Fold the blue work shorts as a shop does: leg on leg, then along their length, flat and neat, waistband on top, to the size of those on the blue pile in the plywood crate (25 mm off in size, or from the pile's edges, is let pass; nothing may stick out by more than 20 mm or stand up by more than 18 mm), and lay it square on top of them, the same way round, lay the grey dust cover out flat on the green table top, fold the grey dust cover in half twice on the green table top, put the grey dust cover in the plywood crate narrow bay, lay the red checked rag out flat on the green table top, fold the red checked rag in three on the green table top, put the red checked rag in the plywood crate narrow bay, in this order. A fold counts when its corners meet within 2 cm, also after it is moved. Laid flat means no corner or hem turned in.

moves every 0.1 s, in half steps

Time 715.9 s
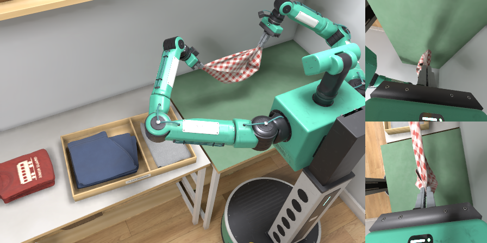C549 R605754594467593484457500590004e705746604 L529756557560574529456500590002e482745454

R512488502497500508500
R512488502497500508500
R512488504497500508500
R512488504496500510500
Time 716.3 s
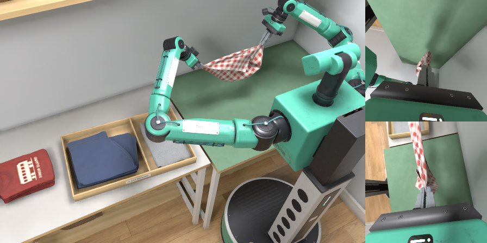C549 R607752594462591482457500590004e709747604 L529756557561574529456500590002e482745454

R512488504496500510500e518504497
R512488504497500508500
R510488502497500508500
R507492501
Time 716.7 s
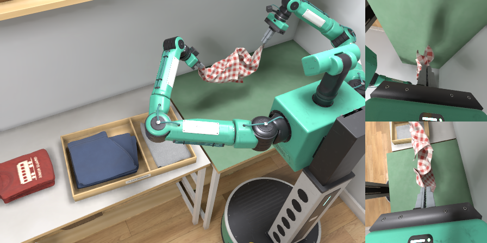C549 R609750595455587479457500590004e713749603 L529756557560574529456500590002e482745455

R504496498499500503497
hold
hold
hold
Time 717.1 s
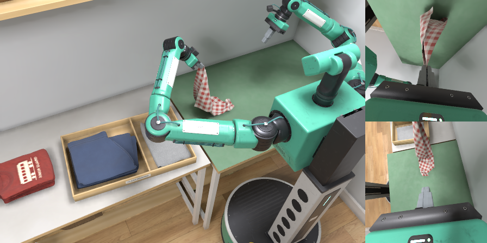C549 R609749595455587479457500590000e713749603 L529756557560574529456500590002e482745455

R504500498
hold
R502498499
hold
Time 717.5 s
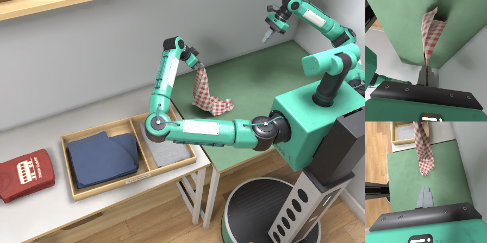C549 R609750595455587479457500590000e713749603 L529756557560574529456500590002e482745455

hold
hold
hold
hold
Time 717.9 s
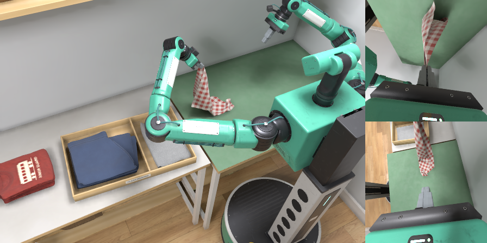C549 R609750595455587479457500590000e713749603 L529756557560574529456500590002e482745455

hold
hold
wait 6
R500514496501500497510
R495532493502500495500
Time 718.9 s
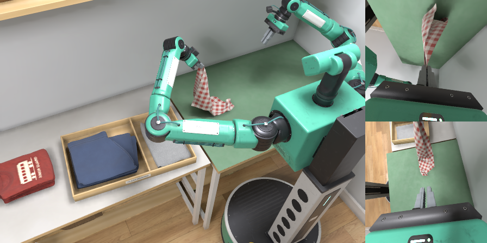C549 R608752595456587479457500590010e713749603 L529756557560574529456500590002e482745455

R489558489503500492500
R484574487505500491505
R483584485506500489500
R483582485506500489506
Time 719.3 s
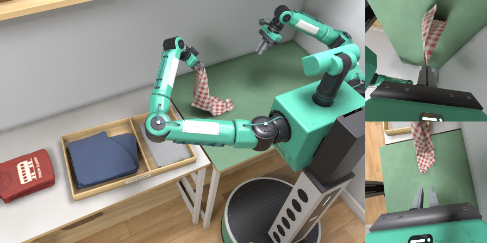C549 R605767593462591482457500590021e711754604 L529756557560574529456500590002e482745455

R483586485505500487500e479524502
R483584485506500489506
R483584485506500489500
R484582487506500489506
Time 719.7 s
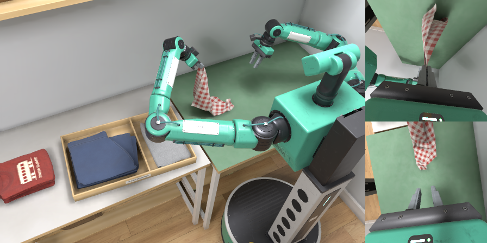C549 R601785590470594486457500590033e706760604 L529756557560574529456500590002e482745455

R483584485505500487500
R483582485506500489505
R486574486504500490500
R489562489503500492500
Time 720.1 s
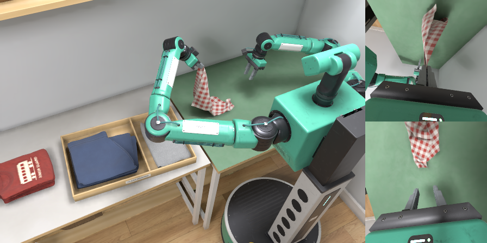C549 R597802587478597489457500590038e700766604 L529756557560574529456500590002e482745455

R491548493504500494500e480512499
R493534494502500495500
R498516496
R501504497502500499503
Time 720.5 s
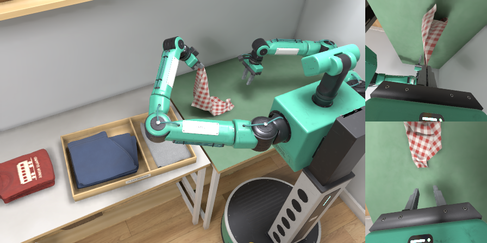C549 R595808586481598491457501590038e697768604 L529756557560574529456500590002e482746455

hold
hold
R504498498
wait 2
B497501500
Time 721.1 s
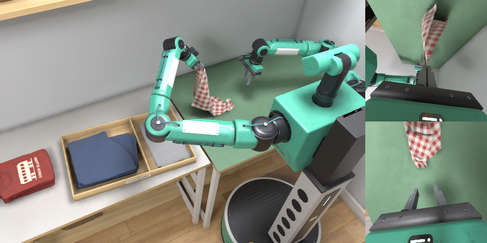C549 R596808586481598491457500590041e697768604 L529756557560574529456500590002e482746455

B486506500
B472512501
B459518501
B450521502
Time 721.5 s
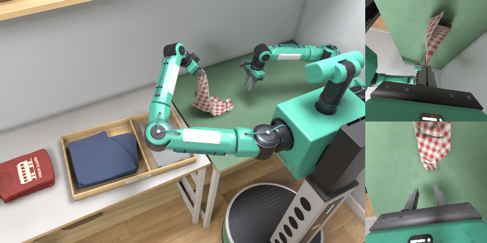C549 R596808573481598491456500590041e697768593 L530756543560574529456500590002e483746443

B445523502
B448522502
B454520501
B464516501
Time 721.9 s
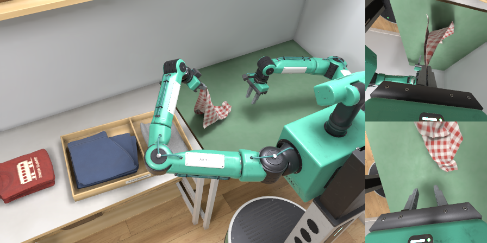C549 R596808549481598491456500590041e697768570 L530756519560574530456500590002e484746419

R502500504498500501500 B477510501
hold
hold
R504502505
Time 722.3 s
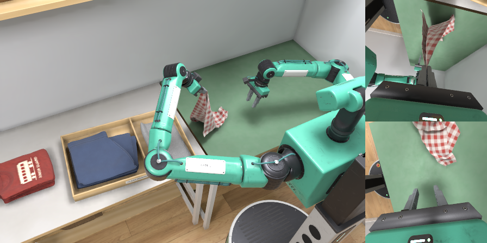C549 R596809546481598490456500590041e697768563 L530756516560574529456501590002e484746413

hold
hold
hold
hold
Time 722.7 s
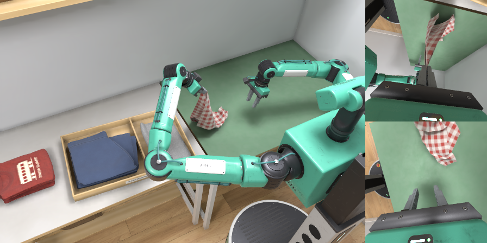C549 R596808545481598491456500590041e697768563 L530756515560574530456500590002e484746412

hold
hold
hold
hold
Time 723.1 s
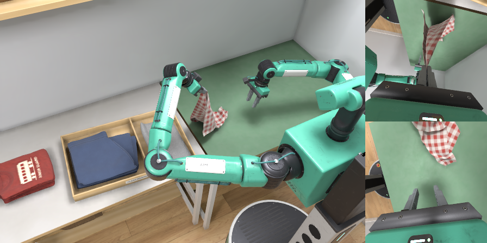C549 R596808545481598491456500590041e697768563 L530756515560574529456500590002e484746413

hold
hold
hold
hold
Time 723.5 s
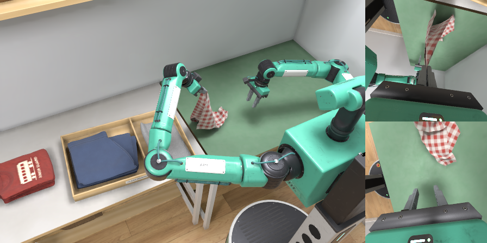C549 R596808545481598491456500590041e697768563 L530756515560574529456500590002e484746413

hold
hold
hold
hold
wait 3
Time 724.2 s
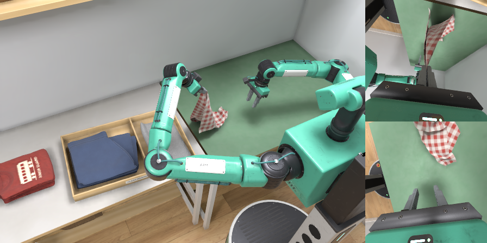C549 R596808545481598491456500590041e697768563 L530756515560574529456500590002e484746413

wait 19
R501494497500504506500 L507488506500498500500
R498488496500508511500 L508478514500496500500
R498480494499516520500 L513462525500492500500
R496476495498520527500 L516452532500490500500
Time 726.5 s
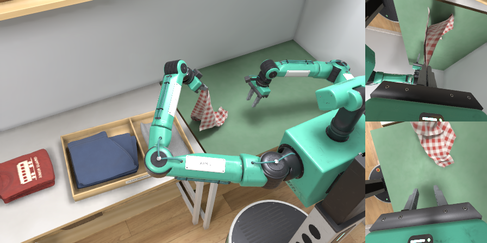C549 R596807545476597492459498591041e701769563 L530753517560574530454501589002e484744416

R495474493499522529500 L518448534501490502500
R495472493499522529500 L517448536501488502500
R492472492500522530500 L516448534500488500500
R493472494500522530500 L515448535500488500500
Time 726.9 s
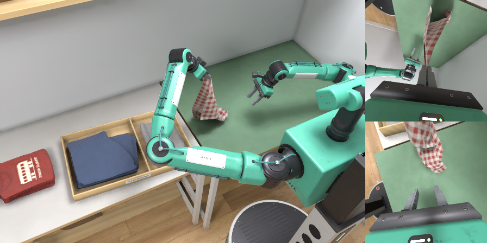C549 R594801544453588497478491597041e709772562 L534742526556574536446500584002e486739424

R495472493500522530500 L517448536500488500500
R495472493499522529500 L517448536500490500500
R495472493499522529500 L516448534502490499500e513466538
R495470493500522530500 L515446535502488499500
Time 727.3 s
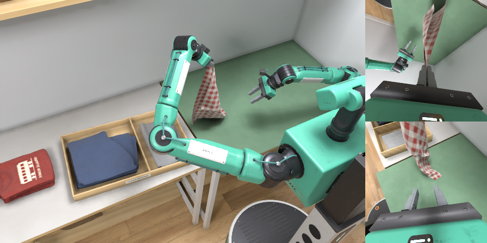C549 R592795543436577506496489599041e715777560 L536731534554574540440501580002e488733432

R495470493500522530500 L515448535501488502500
R496472495499522529500 L516450534501488502500
R496470495499522529500 L517448536500488500500
R498470494499522529500 L515448535500488500500
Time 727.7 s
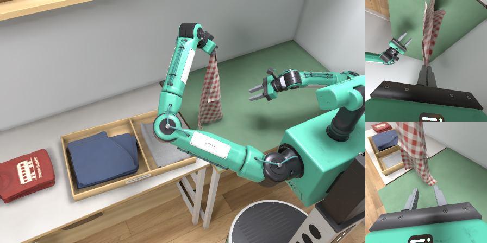C549 R591789542423562517514491599041e718782557 L539721542550575544434500575002e492726440

R498470494500522530500 L515448535502490499500
R498470494500522530500 L514448533502490499500
R498470494500520526500 L513452531501490502500
R498474496499518524500e494532490 L513458527501490502500
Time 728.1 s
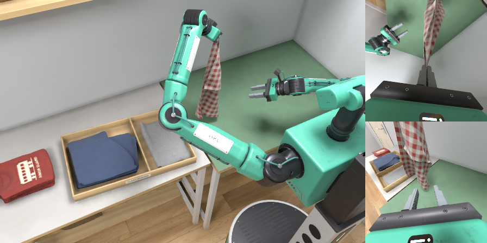C549 R590783541416546529531497595041e718791554 L542710549547574548429500570002e497720447

R500482496501514517500e494524492 L510470520500492500500e519476520
R500488496501510513500e494520492 L505478513e514482512
R501492497500504506500e498512494 L504486505502498499500
hold
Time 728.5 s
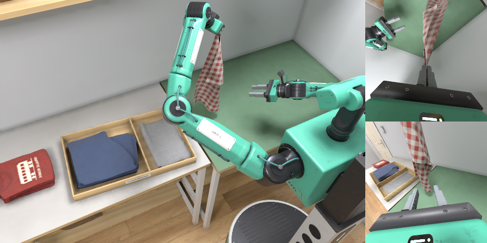C549 R590781540414537535538500593041e717795553 L543706552545574549426500567002e499716450

R500498500
hold
R501498497
hold
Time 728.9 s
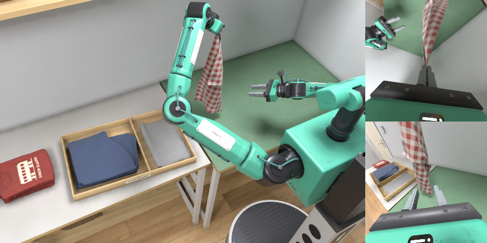C549 R590781541414537535538500593041e717795553 L543706552545574550426500567002e499716450

hold
R501500497
L501500497
hold
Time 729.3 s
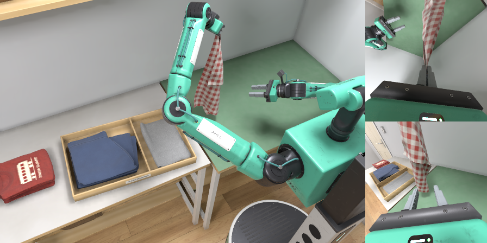C549 R590781540414537535538500593041e717795553 L543706552545574550426500567002e499716450

R501498497 L501498497
hold
hold
hold
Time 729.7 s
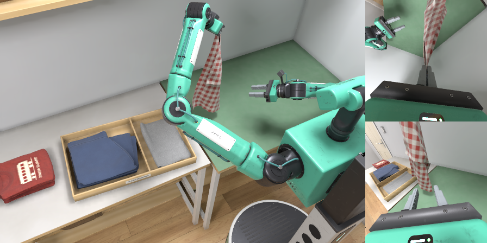C549 R590781540414538535538500593041e717795553 L543706552545574550426500567002e499716450

hold
hold
hold
hold
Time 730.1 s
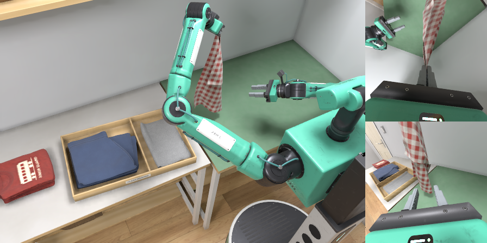C549 R590781540414537535538500593041e717795553 L543706552545574550426500567002e499716450

hold
hold
hold
hold
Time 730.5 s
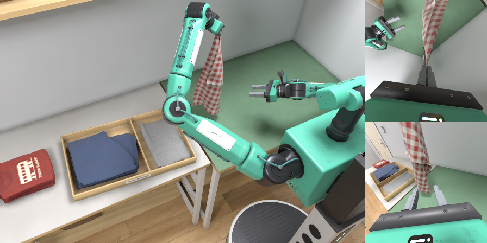C549 R590781540414537535538500593041e717795553 L543706552545574550426500567002e499716450

hold
hold
hold
hold
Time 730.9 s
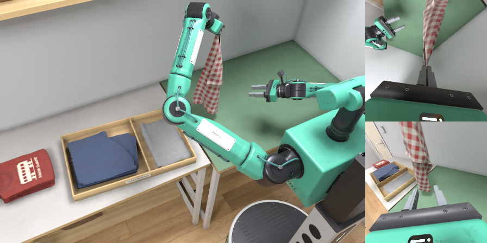C549 R590781540414537535538500593041e717795553 L543706552545574550426500567002e499716450

hold
hold
hold
hold
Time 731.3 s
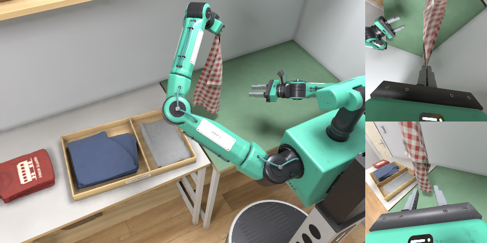C549 R590781540414537535538500593041e717795553 L543706552545574550426500567002e499716450

hold
hold
hold
hold
